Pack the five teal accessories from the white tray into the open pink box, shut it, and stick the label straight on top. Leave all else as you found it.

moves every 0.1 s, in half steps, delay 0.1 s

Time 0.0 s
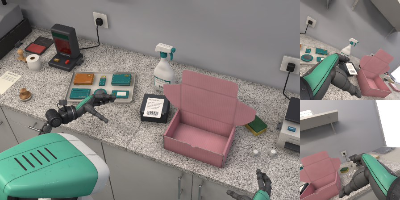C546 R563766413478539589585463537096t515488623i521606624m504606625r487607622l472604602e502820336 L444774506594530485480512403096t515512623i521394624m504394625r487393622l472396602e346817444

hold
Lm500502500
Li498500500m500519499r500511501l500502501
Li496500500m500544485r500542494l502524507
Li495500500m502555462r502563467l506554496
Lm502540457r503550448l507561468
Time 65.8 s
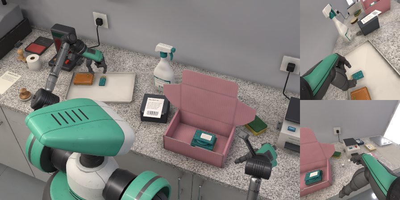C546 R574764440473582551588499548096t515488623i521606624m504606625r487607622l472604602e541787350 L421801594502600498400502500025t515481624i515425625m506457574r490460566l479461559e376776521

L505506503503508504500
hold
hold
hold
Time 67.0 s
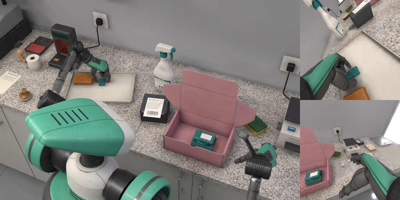C546 R574764440473582551588499548096t515488623i521606624m504606625r487607622l472604602e541787350 L423817596500600500400500507025t515481624i516426625m506457574r490460566l479461559e381779521

L500508500500500500500i499500501
hold
Lt500497500i499501500
Lt500491500i500506500
Li500508500
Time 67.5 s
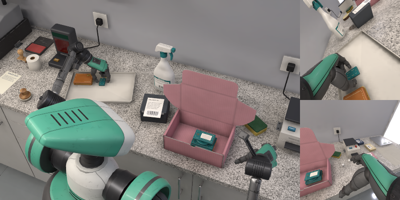C546 R574764440473582551588499548096t515488623i521606624m504606625r487607622l472604602e541787350 L423817596501600500400501507025t515481624i515427625m506457574r490460566l479461559e380779521

Lt501493499i501507499m500500499
Lt501488497i502515497m500500497r500500497l500500497
Lt502484496i503519495
Lt501484496i502516496m500500497r500500497
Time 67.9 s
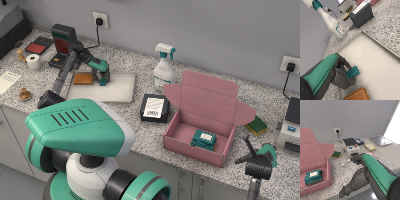C546 R574765440473582551588499548096t515488623i521606624m504606625r487607622l472604602e541787350 L424817596501600500400501507015t515474624i515432625m506457573r490460565l479461559e381780521

Lm500500497r500500497l501499498
Li502516496m500500497l501499498
Lm500500497r500500497l501499498
Lm500500497r500499497l500500498
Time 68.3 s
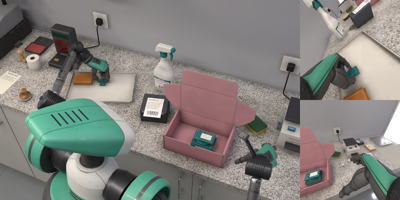C546 R574764440473582551588499548096t515488623i521606624m504606625r487607622l472604602e541787350 L423817596501600500400501507013t515472624i515433625m507456569r490460561l479460555e381780521

L497504501
L498486499m500500497r500499497l500500498
L501460498
L513430489500502500500
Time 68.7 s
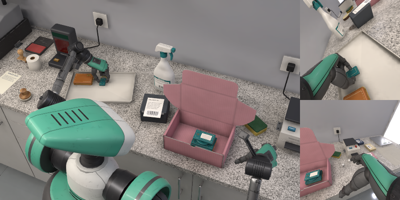C546 R574765440473582551588499548096t515488623i521606624m504606625r487607622l472604602e541787350 L423817596500600500400500507013t515473624i515433625m507456566r490459558l479460553e380779521

L526414475500504500500m500499498r500499499l500499499
L539410464500506500500
L547412453500506500500
L556430437500508500500t502485496r499499499e488500498
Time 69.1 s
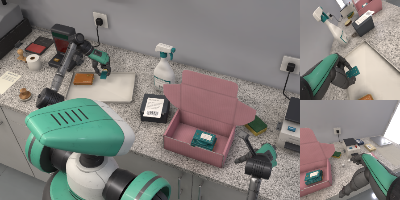C546 R574764440473582551588499548096t515488623i521606624m504606625r487607622l472604602e541787350 L428800591500600500400500510013t515473624i515433625m507456563r490458556l478459552e380776522

L560450423500508500500
L563468413498508499500
L563478409498508499500
L563490404498508499500
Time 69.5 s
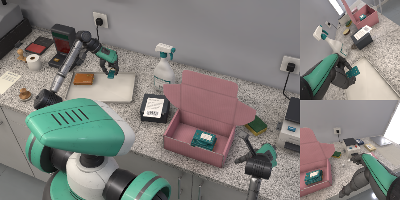C546 R574764440473582551588499548096t515488623i521606624m504606625r487607622l472604602e541787350 L441788575500600501401500515014t516473624i515433625m507455563r490457556l478458551e377778521

L562496404498506499500
L562500404498506499500
L563500404498506499500
L569498407498508499500
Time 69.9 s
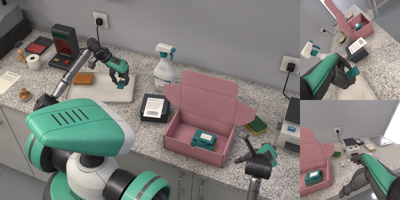C546 R574764440473582551588499548096t515488623i521606624m504606625r487607622l472604602e541787350 L453787555499600501402499520014t516473624i515433625m507455563r489457556l478458551e376783519

L571498411498508499500
L574498414498506499500
L577498416498506499500
L582498421498508499500
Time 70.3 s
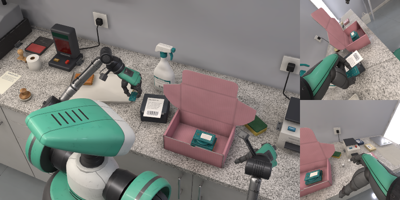C546 R574764440473582551588499548096t515488623i521606624m504606625r487607622l472604602e541787350 L468787535499600501403499525014t516473624i515433625m507455563r489457556l478458551e383787519

L586498425498508499500
L590498432501506498500
L594498436501506498500
L598498443500506500500
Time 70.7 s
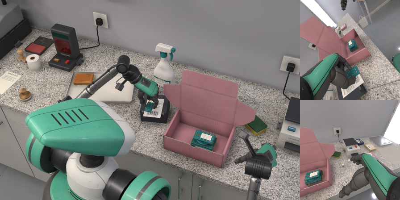C546 R574764440473582551588499548096t515488623i521606624m504606625r487607622l472604602e541787350 L486786519499600501405499530014t516473624i515433625m507455563r489457556l478458551e399788520

L599498448500506500500
L600498451499508497500
L603498454499508497500
L602504456501506498500
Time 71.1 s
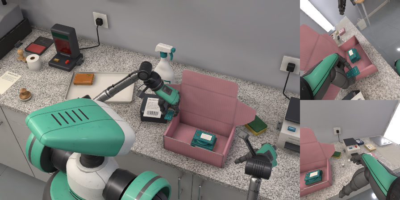C546 R574764440473582551588499548096t515488623i521606624m504606625r487607622l472604602e541787350 L507786507499600500406499535014t516473624i515433625m507455563r489457556l478458551e418785518

L604510457501506498500
L599520461501506498500
L592526467501506498500
L568528477
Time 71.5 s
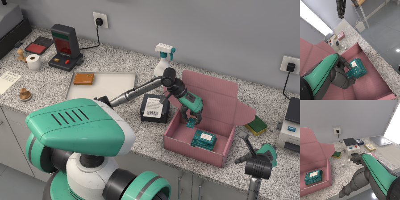C546 R574764440473582551588499548096t515488623i521606624m504606625r487607622l472604602e541787350 L529788497499600500408499540014t516473624i515433625m507455563r489457556l478458551e436780511

L546524486499502497500
L522512496499502497500
hold
L499500502
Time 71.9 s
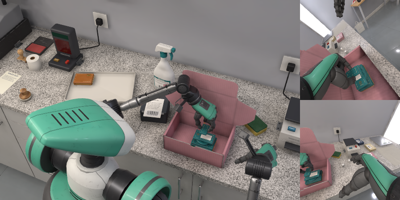C546 R574765440473582551588499548096t515488623i521606624m504606625r487607622l472604602e541787350 L540793493499600500409499542014t516473624i515433625m507455563r489457556l478458551e444779506

hold
L499502502
L501516503
L501534503
